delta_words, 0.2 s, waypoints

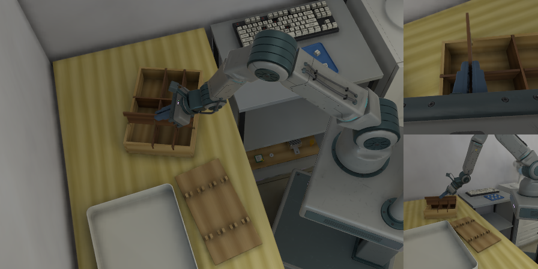R -197 1310 796, -78 62 9, 11 0 99, 4. Camera 1451, -4 87 48, 100 5 0

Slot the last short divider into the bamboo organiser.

R right 1 down 3 near 1 tipaway 0 close 4
